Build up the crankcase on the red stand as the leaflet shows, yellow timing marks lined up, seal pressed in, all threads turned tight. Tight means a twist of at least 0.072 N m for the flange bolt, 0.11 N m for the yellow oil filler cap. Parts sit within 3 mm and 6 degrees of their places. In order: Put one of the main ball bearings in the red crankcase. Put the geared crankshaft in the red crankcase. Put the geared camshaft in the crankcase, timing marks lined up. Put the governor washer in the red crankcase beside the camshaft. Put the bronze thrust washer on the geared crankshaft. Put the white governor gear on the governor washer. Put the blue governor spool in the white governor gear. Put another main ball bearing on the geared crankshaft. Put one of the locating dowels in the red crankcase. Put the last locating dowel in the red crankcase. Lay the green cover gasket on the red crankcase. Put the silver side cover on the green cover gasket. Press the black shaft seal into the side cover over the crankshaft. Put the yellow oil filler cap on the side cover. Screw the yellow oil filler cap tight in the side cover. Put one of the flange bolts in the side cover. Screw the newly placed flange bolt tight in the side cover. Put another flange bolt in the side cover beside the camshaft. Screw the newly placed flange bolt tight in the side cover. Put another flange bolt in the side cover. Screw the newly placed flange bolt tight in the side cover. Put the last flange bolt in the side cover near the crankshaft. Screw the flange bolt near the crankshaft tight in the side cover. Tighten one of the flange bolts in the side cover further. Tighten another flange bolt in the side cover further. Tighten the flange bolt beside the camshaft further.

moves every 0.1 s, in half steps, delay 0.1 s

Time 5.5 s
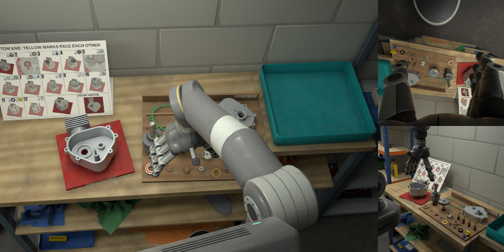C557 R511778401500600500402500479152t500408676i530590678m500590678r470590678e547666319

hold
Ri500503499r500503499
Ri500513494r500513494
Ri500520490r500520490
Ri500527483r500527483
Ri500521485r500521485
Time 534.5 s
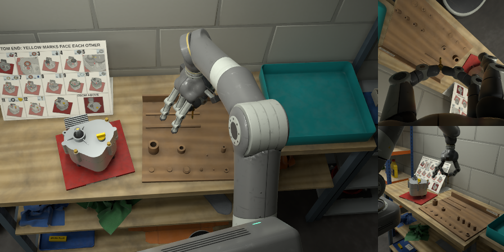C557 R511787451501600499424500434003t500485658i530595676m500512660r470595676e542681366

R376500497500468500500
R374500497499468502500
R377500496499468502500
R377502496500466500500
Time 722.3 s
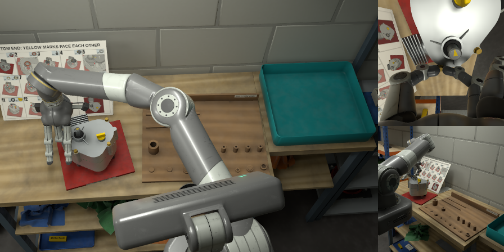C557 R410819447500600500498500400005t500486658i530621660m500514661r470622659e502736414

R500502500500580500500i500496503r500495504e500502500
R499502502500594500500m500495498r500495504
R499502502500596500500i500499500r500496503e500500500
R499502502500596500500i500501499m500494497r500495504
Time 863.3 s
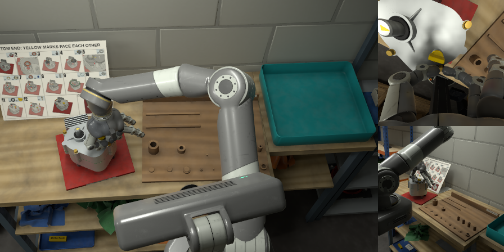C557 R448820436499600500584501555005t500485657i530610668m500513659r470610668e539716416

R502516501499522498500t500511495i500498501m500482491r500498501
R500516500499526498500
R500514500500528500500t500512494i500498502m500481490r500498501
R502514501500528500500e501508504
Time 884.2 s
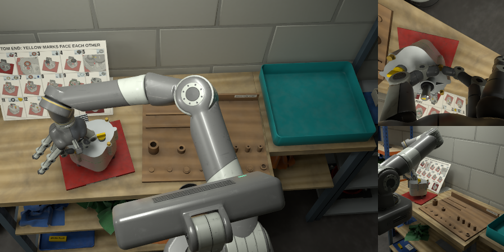C557 R422820428499600500411499455004t500485658i530620661m500512660r470621660e517727417

R502506501t500505497i500496503m500492496r500498501
R500510500i500496503r500498501
R500512500t500506497m500491495r500498501
R502514501i500497502m500490495r500495504
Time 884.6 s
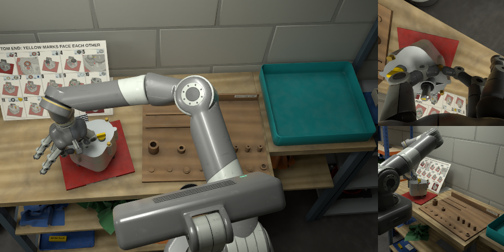C557 R422820428499600500411499455005t500484657i530615665m500512659r470618662e517728417

R502516501
R500516500t500507497i500498502m500488495r500495504
R500516500
Rt500508496i500498502m500487494r500498501
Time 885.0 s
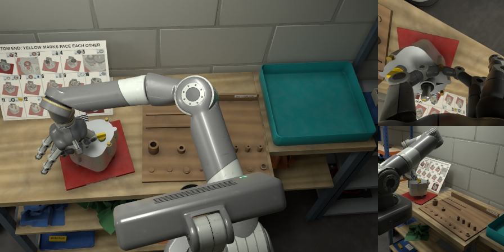C557 R422820428499600500411499455005t500485657i530613666m500513659r470613666e517728417

Ri500499500m500486494r500498501
Rt500509496i500501499r500498501
Ri500500499m500485493r500498501
R500516500499506498500t500510496i500497502m500484493r500498501
R500516500499518498500
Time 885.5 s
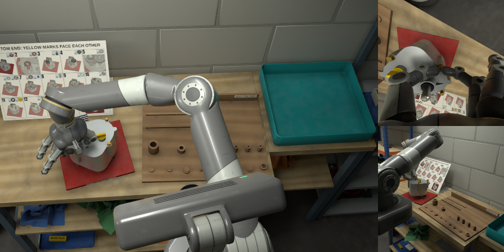C557 R422820428499600500411499455005t500485657i530612667m500512659r470610668e517728417

R500516500500528500500t500511495i500496502m500483492r500498501
R502516501500532500500i500497502m500482491r500498501
R502516501498530499500
R500516500498530499500t500512494i500498501m500481490r500498501e501512504
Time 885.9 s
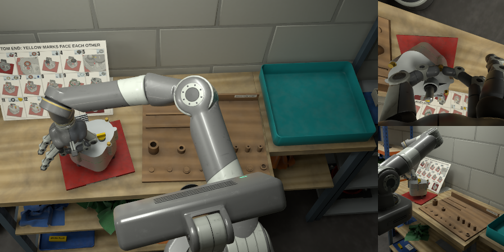C557 R422820428499600500403499475004t500485657i530608670m500512659r470607669e517727417

R500516500500532500500e500514506
R502516501500532500500i500498501m500479489r500498502
R502516501498532499500t500513493i500498501m500479488r500498502
R502516501498532499500
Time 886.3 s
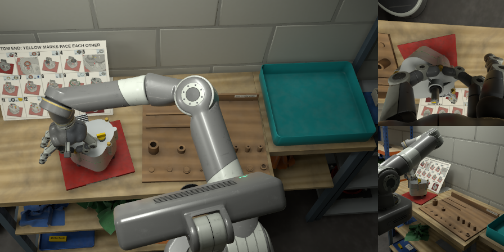C557 R422820428499600500400499497004t500485657i530605671m500512659r470606671e517728417

R502516501499532498500t500514492i500498501m500477487r500497501
R502516501501532498500
R502514501500532500500t500514492i500498502m500477486r500498501
R502514501498532499500
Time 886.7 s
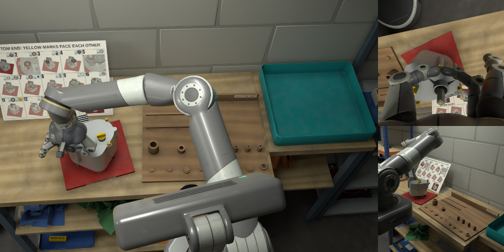C557 R421821428500600500402500521000t500487656i530603672m500510657r470602672e517727417

R502512501498532499500t500513493i500497502m500478487r500498501e501510504
R502512501500532500500e505510505
R502512501500524500500t500514492i500499500m500477486r500497501
Ri500499500m500478487r500498501
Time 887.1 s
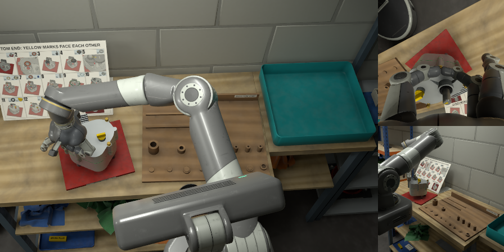C557 R421820428499600500410500543000t500489655i530601674m500509658r470600673e517727417

R502516501t500509496i500499500m500483490r500499501
Rt500509497m500483491r500501500
Rm500482490
R501510502t500508498i500503499m500485492r500503499
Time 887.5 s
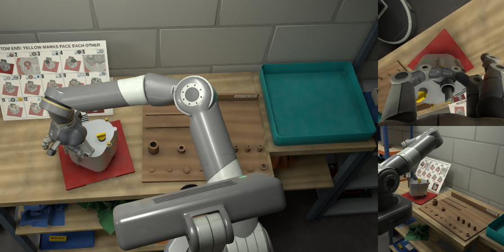C557 R422820428499600500411499545000t500491653i530599674m500505655r470600674e517727417

R501504502498498499500t500501501i500512493m500495498r500512493
R499500502498496499500t500493504i500516490m500507503r500516490
R499498502500494500500t500491504i500516489m500511503r500516489
R500498500500492500500i500514489m500509503r500514489
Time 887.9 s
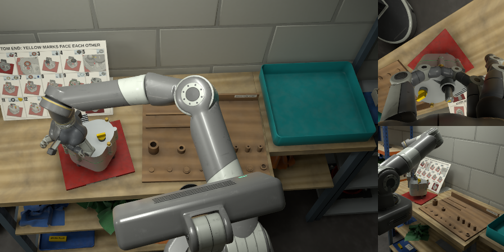C557 R422820428500600500410500543000t500487655i530612666m500509657r470613666e517727417

R500498500i500510492m500507503
R500498500m500503501
Rr500502498
hold
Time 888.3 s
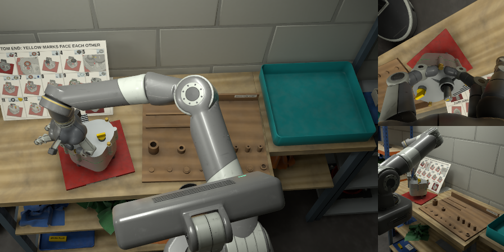C557 R422819428500600500408500540012t500482658i530625657m500517660r470624657e517727417

hold
hold
R500502500500460500500
R501502498500418500500e499504502
R499500498500406500500
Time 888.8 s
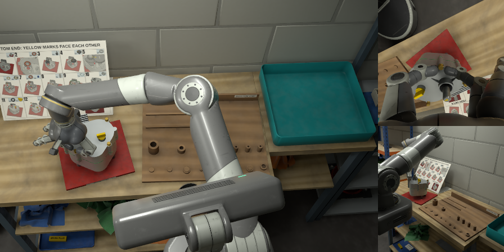C557 R422819428500600499402500520013t500481658i530625657m500517660r470624657e517727417

R500500500500406500500e499504502
R500500500502404501500
R502502501502406501500
R502502501500414500500e500502500
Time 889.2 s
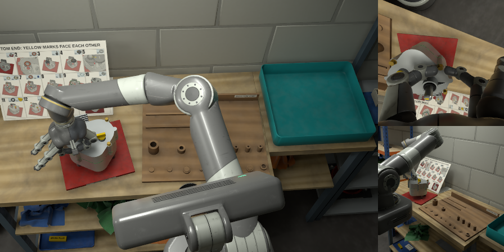C557 R422819428500600500414500449013t500481658i530625657m500517660r470624657e517726417

R500502500500450500500
R500502500500486500500
hold
hold
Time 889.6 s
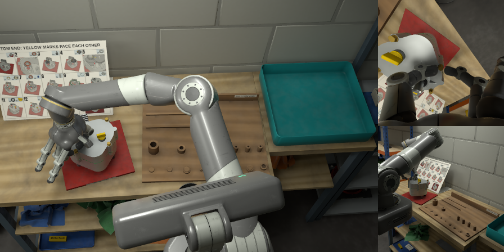C557 R422820428500600500435499424013t500481658i530625657m500517660r470624657e517727417

hold
Rt500505500m500495500
R500500500
Rt500505500m500495500
Rt500504500m500495500
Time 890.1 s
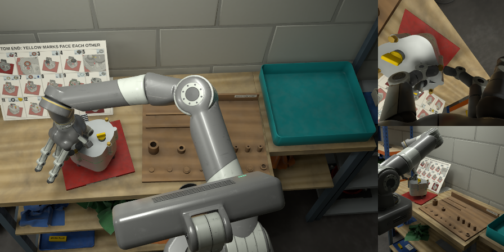C557 R422820428500600500434500425005t500485658i530625657m500513660r470624657e517727417

Rt500499500m500495500
Rt500503497i500498502m500493496r500499501
R500502500t500511493i500494506m500482488r500495505
Rt500518488i500493506m500474480r500493506
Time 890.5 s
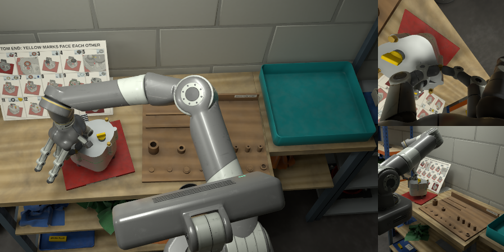C557 R422820428500600500434499425003t500485658i530624657m500511661r470624657e517727417

Rt500519487i500491507m500471478r500493506
Rt500520486i500492506m500470477r500492506
Ri500495504r500492506
R500504500i500498501r500492506
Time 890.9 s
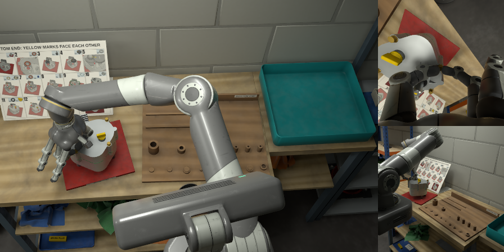C557 R422820428500600500434500425003t500485658i530610669m500511661r470615665e517727417

R500506500r500492505
R500508500i500499500r500493505
R500512500i500495503r500495503
R500516500i500493504
